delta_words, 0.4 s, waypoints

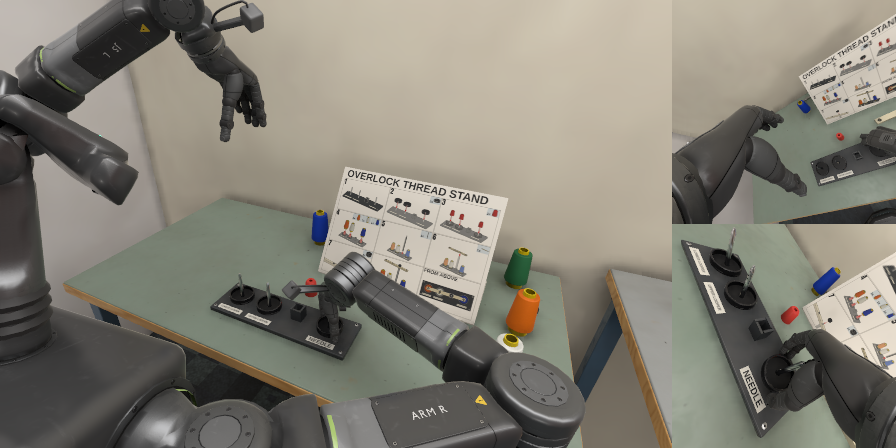R -5 566 594, 0 100 0, -19 0 98, 67, tips 14 5 124, 24 87 126, 6 87 126, -10 41 57, -22 41 52. L -164 153 652, 0 100 0, -32 0 -95, 96, tips 15 12 123, 21 -106 124, 4 -106 125, -13 -107 122, -28 -104 102. Base. Camera 1333, 1 47 88, 100 -1 0

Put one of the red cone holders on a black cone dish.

R left 1 up 13 open 4t501499500i499503500m500504500r500499506l501499507 L tipaway 0
